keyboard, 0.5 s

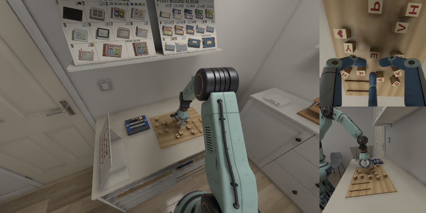R 166 653 558, 0 100 1, 11 -1 99, 33, tips 0 -24 132, 21 12 132, -21 12 132. Base. Camera 722, 0 65 76, 100 0 0

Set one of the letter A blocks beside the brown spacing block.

> d55 f14 s13 x1
